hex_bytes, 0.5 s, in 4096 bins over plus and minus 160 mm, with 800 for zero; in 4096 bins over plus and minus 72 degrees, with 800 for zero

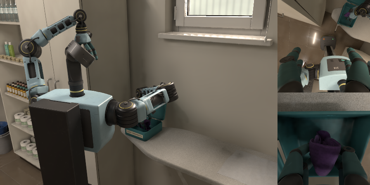R 9 748 1468, 0 100 -1, -62 -1 -79, 20, tips 19 -21 131, 19 15 133, -19 14 133, -19 -15 133. L -308 284 1384, 0 100 0, 93 0 -38, 112, tips 19 66 131, 19 -66 131, -19 -66 131, -19 66 131. Base. Camera 1679, -1 34 94, 100 3 0

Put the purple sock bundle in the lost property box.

7FE8028AC800800800D3A800800800800800800800800800800800800800800800800800800000800800800800800800800800800800800800800800800
